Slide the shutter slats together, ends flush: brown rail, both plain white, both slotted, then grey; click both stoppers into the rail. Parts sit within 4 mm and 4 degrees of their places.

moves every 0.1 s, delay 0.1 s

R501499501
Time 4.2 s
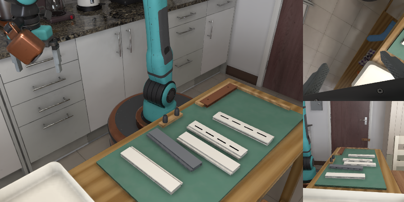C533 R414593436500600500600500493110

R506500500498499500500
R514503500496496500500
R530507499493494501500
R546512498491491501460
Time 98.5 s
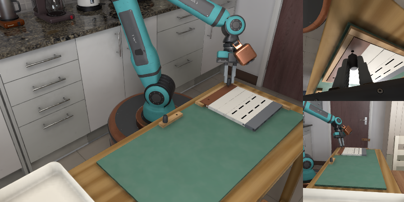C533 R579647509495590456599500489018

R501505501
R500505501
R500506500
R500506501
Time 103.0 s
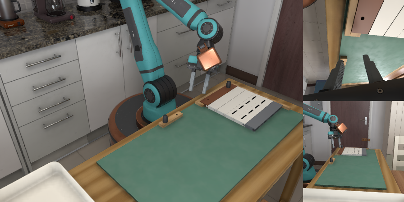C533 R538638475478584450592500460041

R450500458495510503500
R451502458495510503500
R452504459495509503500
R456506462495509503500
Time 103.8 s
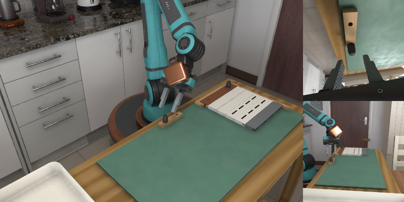C533 R510641451463578449581500442041

hold
hold
R499502499
R498505497
R497509496499500500500
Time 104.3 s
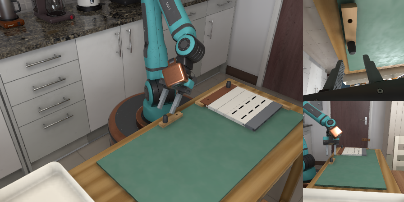C533 R509641450462577449580500440041

R498511497
R499514499
R500516500
R500515501
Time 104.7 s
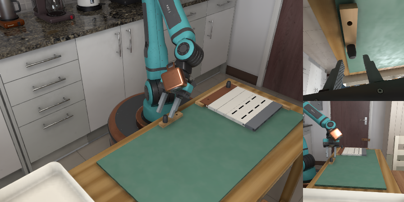C533 R508645449462577449580500440041

R500512501
R500507501
hold
hold
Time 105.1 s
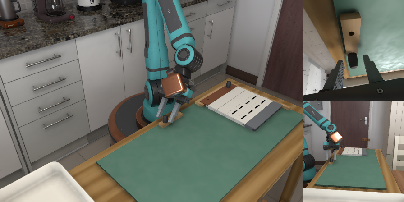C533 R508650449462577449580500440041

hold
R500499500500500501460
hold
hold
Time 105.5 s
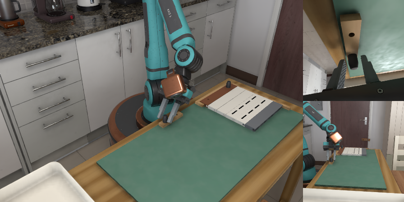C533 R508650449462577449580500440018

R500499501
R500498501
R500496501
R500492501
R500487501
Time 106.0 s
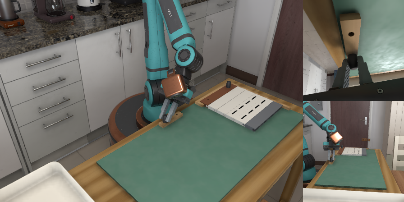C533 R508649449461577449580501440018

R503485504
R510486509
R521488517
R533489527
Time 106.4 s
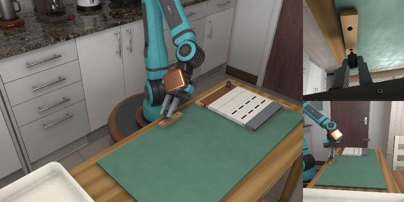C533 R510645450461577449580501440018

R543490534
R547493539
R548496539
R548499539
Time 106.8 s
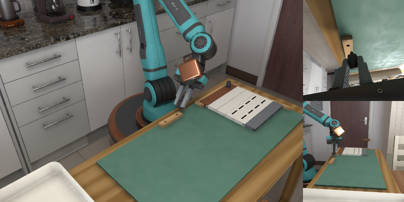C533 R524642462461576448580501440018

R549500539501500499500
R549502539
R547505538
R543509535
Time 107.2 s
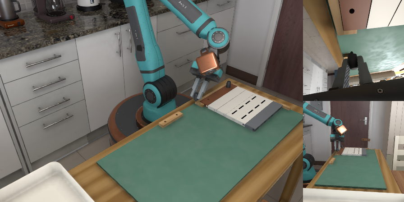C533 R540642475461576448580500440018

R537511530
R526509521
R515506513
hold
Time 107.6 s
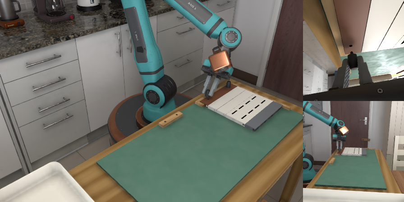C533 R552645484461576448580500440018

R502501502
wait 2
R500500501
R500501502
R501503502
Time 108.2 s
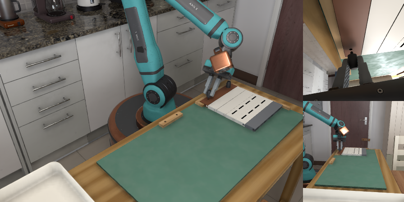C533 R553646485462577449580500440018

R501504502
R500506501
R500506501
R500507501
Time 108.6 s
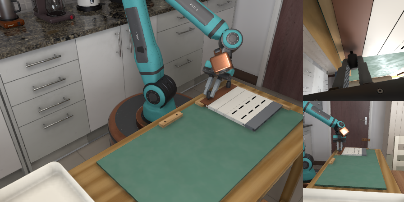C533 R553647485462577449580500440018

R500509500
R500511500
R499514500
R499516500
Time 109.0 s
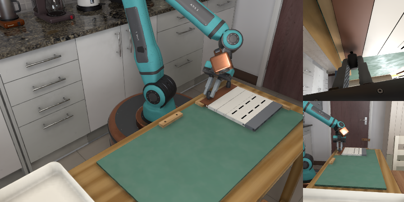C533 R553647485461576448580500440018

R499519499
R499521499
R501500500500500500500
hold
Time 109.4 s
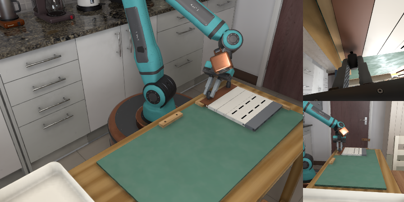C533 R553647485461575447580500440018

hold
hold
R500500500
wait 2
R500499500501500500500
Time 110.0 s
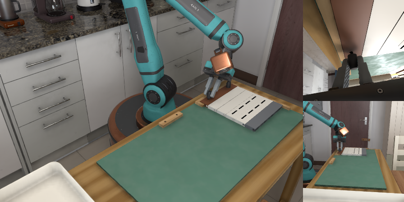C533 R553647485461575447580500440018

R500497500502500499500
R499496500
R499494501
R499495501
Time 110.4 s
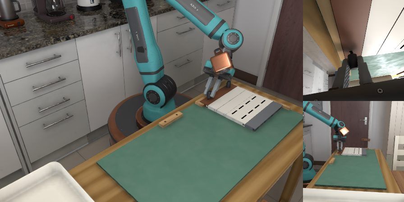C533 R553647485461577449580500440018

R499496501
hold
R500498500
hold
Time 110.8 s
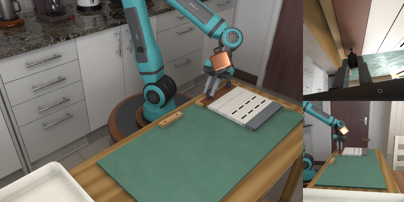C533 R553646485462577449580500440018

hold
R500499501
hold
R499501501
R499503501
R499505501
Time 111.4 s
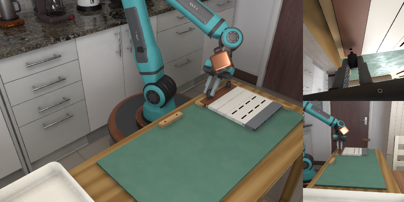C533 R553646485462577448580500440018

R500506501
R500506501
R500506501
R500506501
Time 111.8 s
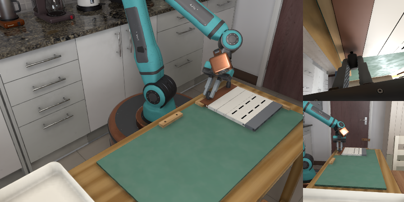C533 R553648485461577448580500440018

R500506501
R500506501
R500507501
R500510500
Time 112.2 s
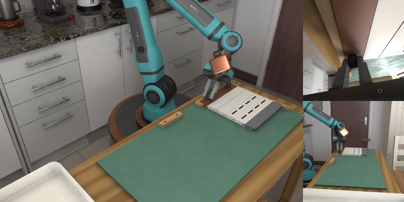C533 R553649485461576448580500440018

R500512500
R499515500
R499517500
hold
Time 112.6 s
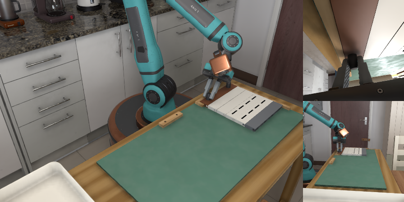C533 R553649485461575447580500440018

hold
R501500500500500500500
R500500500501500500500
hold
R500500501
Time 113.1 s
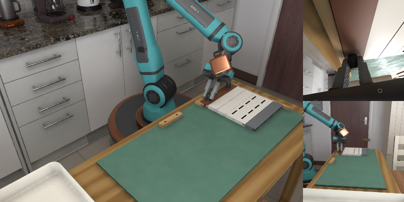C533 R553650485461576448580500440018

hold
hold
R499500502501500500500
R499499502501500500520
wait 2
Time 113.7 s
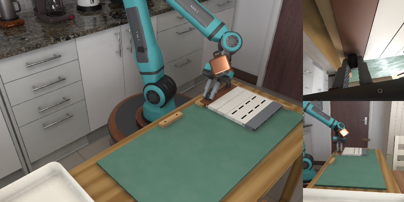C533 R553650485461576449580500440028

hold
R500498501
R502494502
R503489505
R506482508
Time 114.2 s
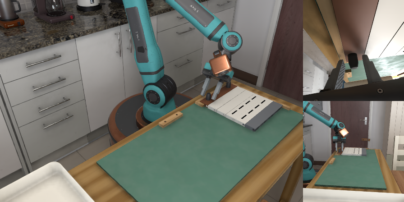C533 R553649485461576449580500440038

R507476511500499500540
R510467515500499500540
R513460518500500500540
R515457520500500500540
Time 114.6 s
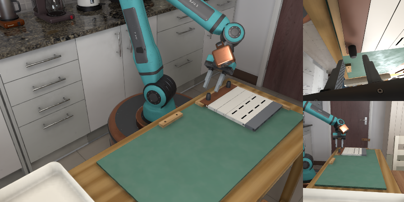C533 R556640489462576448581500441038

R514458519500500500540
R511466515500500500540
R508475511501501500528
R505486506
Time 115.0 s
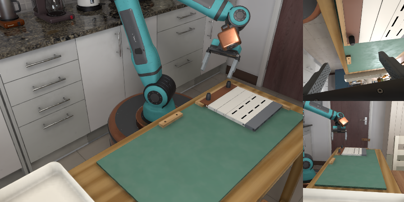C533 R560627495462576448581500441110

R502494503500500500500
hold
hold
hold
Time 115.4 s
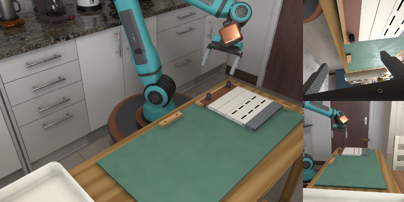C533 R561625496462577448580500441110

hold
hold
hold
hold
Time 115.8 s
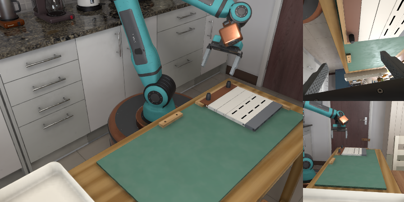C533 R561625496462577448580500441110

hold
hold
hold
hold
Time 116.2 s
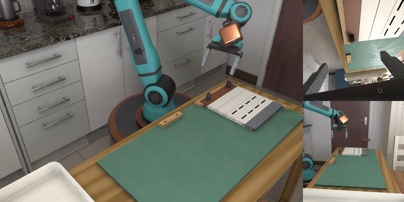C533 R561625496462577448580500441110

done
